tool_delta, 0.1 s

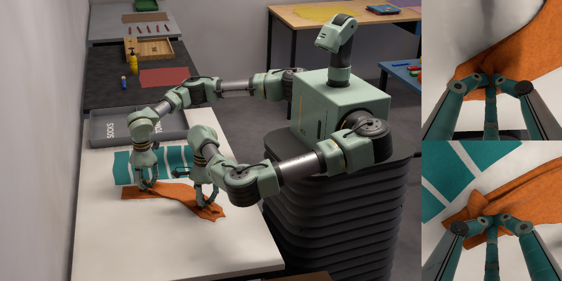R -248 952 1467, 0 100 0, 57 0 -82, 0, tips 0 -6 147, 8 6 148, -7 5 147. L -41 952 1359, 0 100 -1, -60 0 80, 2, tips 0 7 148, 8 -7 147, -8 -6 148. Base. Camera 977, -1 47 88, 100 2 0

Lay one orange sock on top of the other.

R500500501500500500526t500523485i471482476m526484479 L501500500500500500526t500474483i472519476m529518475 B500500500
